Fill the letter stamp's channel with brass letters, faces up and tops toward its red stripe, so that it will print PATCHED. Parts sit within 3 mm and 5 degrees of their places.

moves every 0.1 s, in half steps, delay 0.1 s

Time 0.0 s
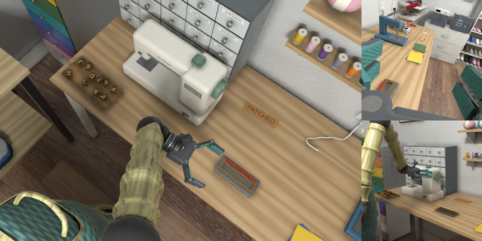C568 R543752311586520453451505413112e490656251

hold
B500500504
B500500513
B500500525
R499500503 B500500537
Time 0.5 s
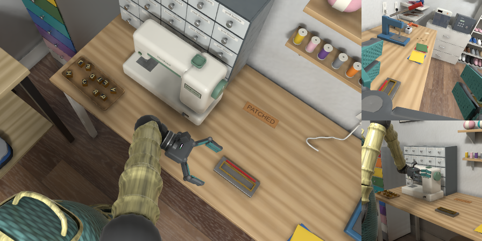C568 R541752314587520455453505412112e490656252

B500500549
R498500501 B500500559
R496500502 B500500566
B500500571
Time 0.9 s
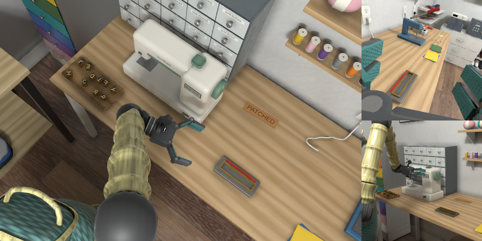C568 R528752332593520469468505406112e488656262

B500500574
B500500575
B500500574
B500500570
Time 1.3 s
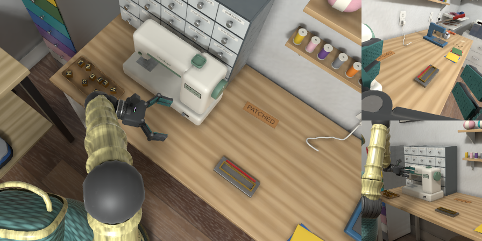C568 R505752354597520491490505401112e481656277

B500500564
B500500556
B500500547
B500500536
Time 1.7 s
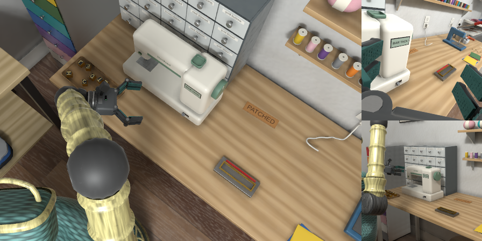C568 R483752368598520509508505400112e473656288

R502500500 B500500524
R504500498 B500500511
hold
R502498498
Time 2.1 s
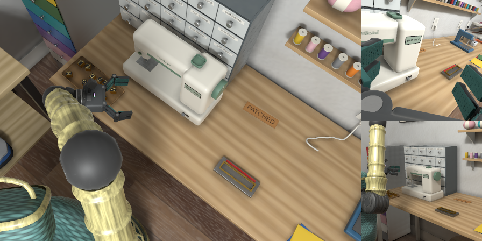C568 R475752371597520515514505401112e470656292

hold
hold
R498500502500496500500
R495502505500490502500
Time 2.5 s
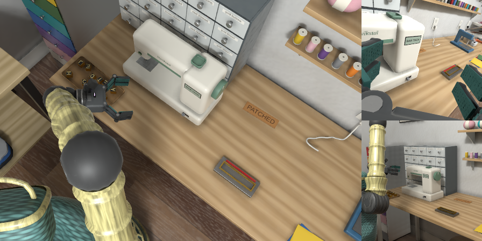C568 R475752371597520515515505401112e470656291

R488504513497474506500e543494491
R482506520497458512500e593498497
R479508528494446513500e608498491
R476512533492438513500e584490470
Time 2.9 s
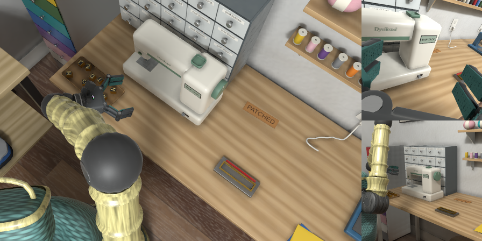C568 R472753374589526537537504407112e480655291

R471516537492436513500e577490463
R467520536490434513500e594502473
R471528539486432512500e613514483
R473530541485432510500
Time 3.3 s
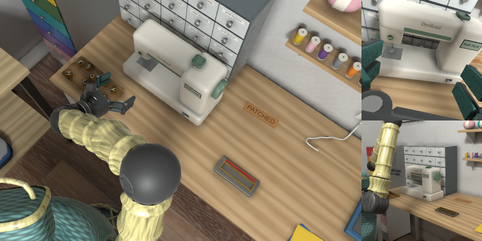C568 R466757382560538571576503435112e499654285

R469530541485434508500
R469534543483434506500
R469538543483432504500
R469538543484432502500
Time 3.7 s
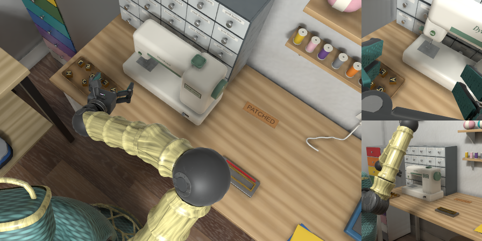C568 R459764391519549585597502478112e523661286

R467538542484432500500e583550510
R465538542484432498500
R463534538484436496500
R465532536484440496500
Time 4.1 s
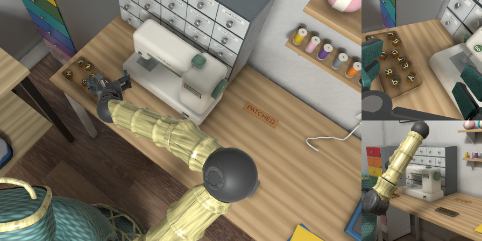C568 R451772400479560577596500527112e540671289

R465526536487442494500
R466520534491446493500e359444517
R468516532491450493500e370462529
R472520529491452491500e399488540
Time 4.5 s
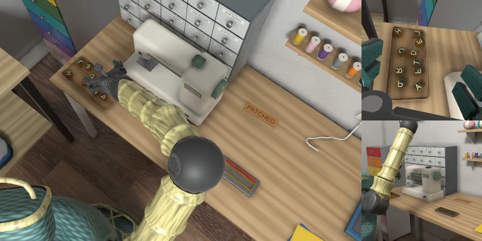C568 R444778408453568557577500564112e521664292

R477522527493456491500
R482516518495470493500
R487508509496484498500
hold
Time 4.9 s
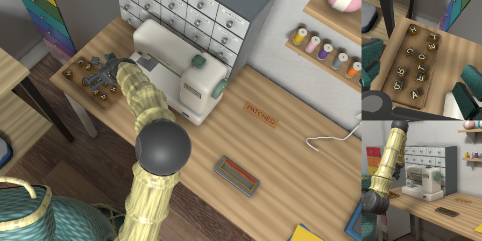C568 R439782412444573538557500583112e504664301

hold
hold
hold
hold
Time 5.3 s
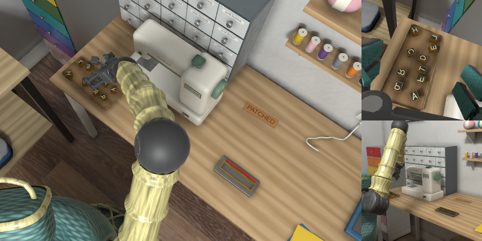C568 R439782413443573538555501583112e503664302

R500502500
Re505494509
Re509488513
R502500500e514488516
Re516488516
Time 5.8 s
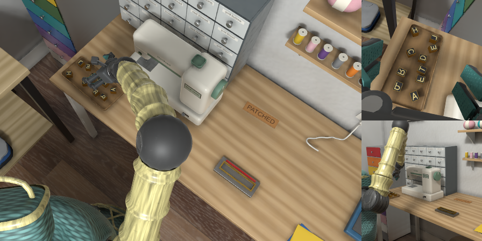C568 R439782412443573538555501583112e504663304

Re518486520
R498502500500500498500e519486522
Re521486525
Re521486527
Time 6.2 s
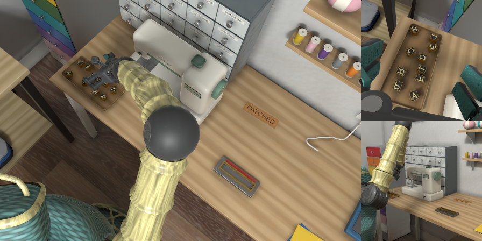C568 R439782413443573538555500583112e508660308

Re523486527
Re525488527
R500500500e525488525
Re525490525
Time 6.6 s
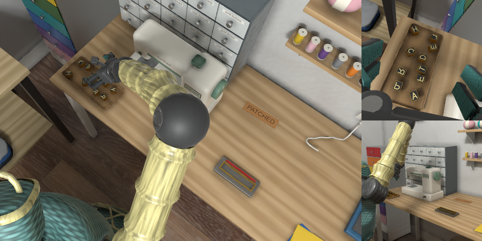C568 R439782412443573538555500583112e513657314

Re523492523
Re522492521
Re518494518
R500498500e514494516
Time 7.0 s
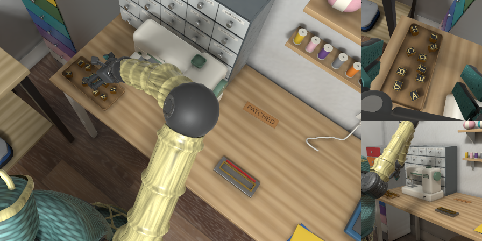C568 R439782413443573538555500583112e518655319

Re513496512
Re509496509
hold
hold
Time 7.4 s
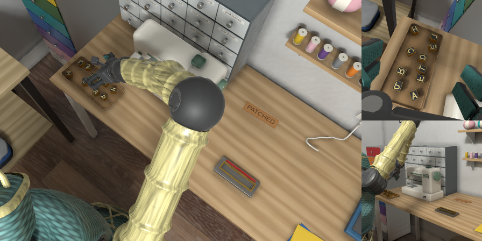C568 R439782412443573538555500583112e521654322

hold
hold
hold
R495512505500500500460
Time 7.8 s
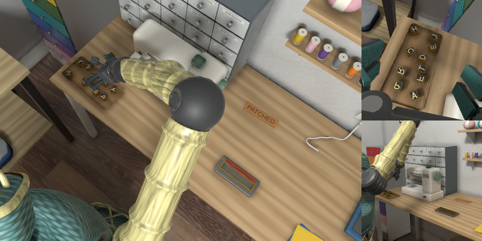C568 R439782412443573538555500583112e521654322

R488528513500500500460
R475548527500502500460
R461562542500502500460
R454566549500502500460
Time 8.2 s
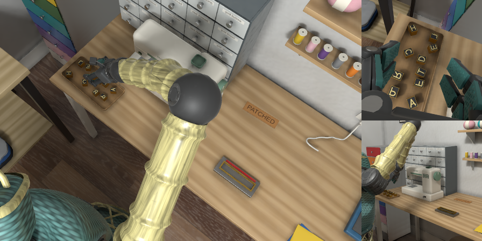C568 R435790417444573538556500583071e520659327

R454564547500502500464
R468552532502502500500
R484536518
R493516505
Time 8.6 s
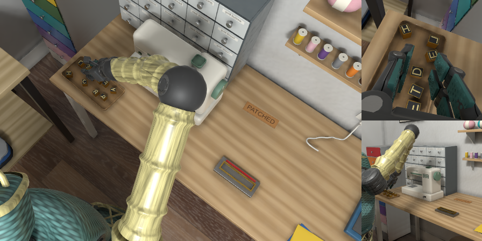C568 R427803425444573538557500582036e515673339

hold
hold
hold
R500508500
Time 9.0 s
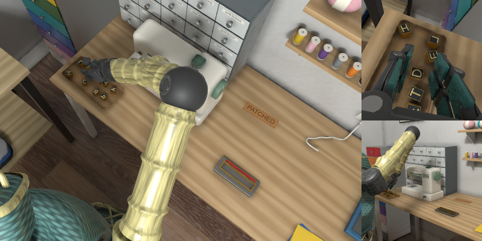C568 R426804425444573539557500582036e516676341

R498518500500498500500
R498524500
R500526500
R502520500
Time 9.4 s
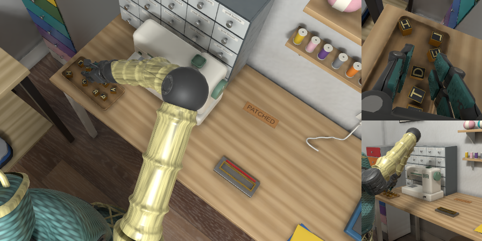C568 R426808426444573538556500583036e517679342

R500514500
hold
hold
hold
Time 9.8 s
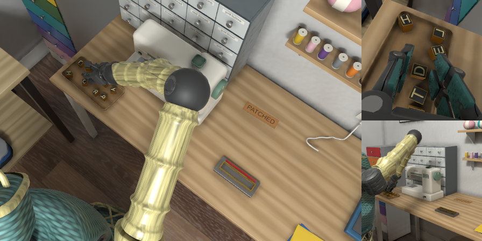C568 R426810426444573538556500583036e518682343

R500500500500500500478
hold
hold
hold
hold
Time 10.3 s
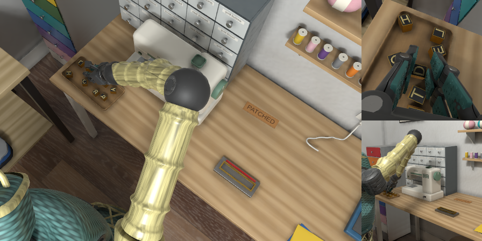C568 R426811426444573538556500583024e518682343

hold
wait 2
R498486500
R498472500
R500458498
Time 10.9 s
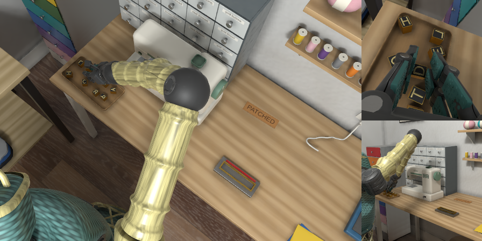C568 R426809426443573538556500583023e518681343

R500450498
R507454495
R518466488
R544482471
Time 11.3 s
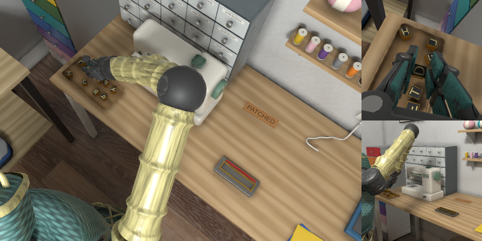C568 R427799425444573538556500583023e514672339

R570494452
R592500434
R604502426
R606500424498502500500
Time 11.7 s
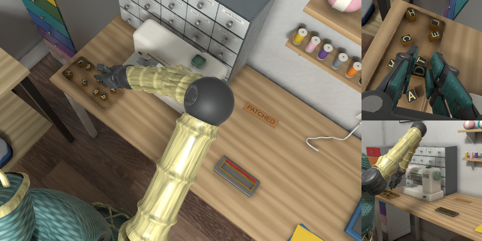C568 R444798413444573539556499583023e530669330

R608500424
R610502424
R610500423
R610500423498500500500
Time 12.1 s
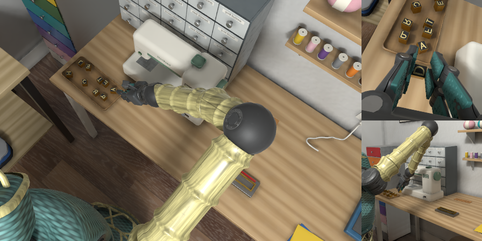C568 R468798397444573539557500582023e551668314

R610500423498502500500
R608502422
R610500422
R608500424
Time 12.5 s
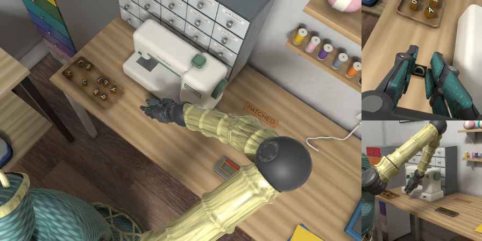C568 R492798380444573540558500581023e567665294

R608500424500502498500
R610502424e533486407
R608502424498500500500e522484414
R609500426e514482417
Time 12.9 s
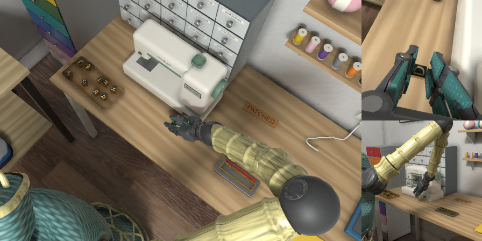C568 R516798364445572541559500580023e576663272

R610500424e507482420
R610502424498502498500
R610504424
R610506424
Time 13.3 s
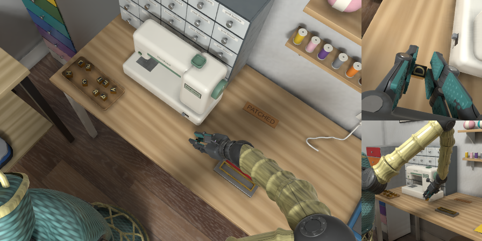C568 R540798347445572542560500580023e580661253

R609508426
R599508433
R583508443498502498500
R555506462
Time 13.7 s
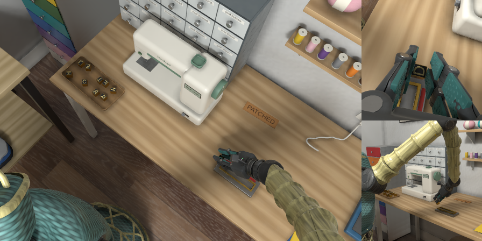C568 R562800332445572542560500580023e582660239

R528502481
R511500495
hold
hold
